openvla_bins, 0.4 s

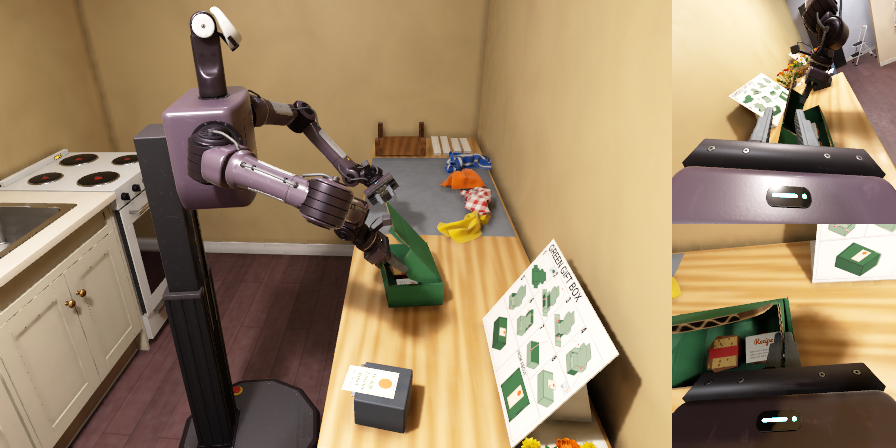R 192 124 1383, 76 58 30, -2 49 -87, 2. L 171 -78 1571, 17 44 -88, -79 59 14, 31. Base. Camera 870, -4 -89 -45

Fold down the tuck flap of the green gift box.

128 128 128 128 128 128 0 126 136 109 131 161 123 61 128 128 128
